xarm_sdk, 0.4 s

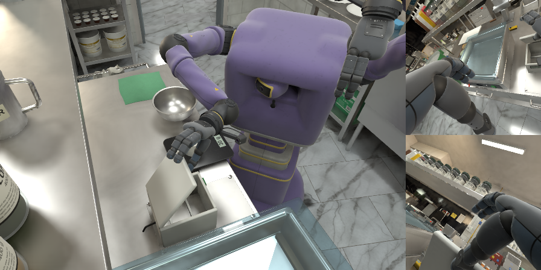R 751 -112 288, 86 -20 -47, 46 -11 88, 83, tips 16 -11 104, 26 92 107, 7 92 107. L 544 163 457, 0 0 -100, -100 0 0, 83, tips 17 11 104, 26 -92 107, 7 -92 107. Camera 1113 85 798, -64 -27 -72, -39 92 0
right.set_servo_cartesian([750.9, -112.4, 288.5, 117.9, 0.0, 77.0])
right.set_gripper_position(850)
right.move_thumb(16.5, -11.2, 104.0)
right.move_index(26.3, 91.8, 106.5)
right.move_middle(7.2, 91.8, 106.5)
left.set_servo_cartesian([543.8, 163.0, 457.5, 179.9, 0.0, -89.9])
left.set_gripper_position(850)
left.move_thumb(16.8, 10.8, 104.2)
left.move_index(26.3, -91.8, 106.6)
left.move_middle(7.2, -91.8, 106.6)

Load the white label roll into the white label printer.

right.set_servo_cartesian([797.6, -157.7, 315.0, 117.9, -0.1, 77.0])
right.move_thumb(16.3, -9.8, 104.1)
right.move_index(26.3, 91.7, 106.6)
right.move_middle(7.2, 91.7, 106.6)
left.set_servo_cartesian([544.2, 162.9, 457.1, 179.9, 0.0, -89.9])
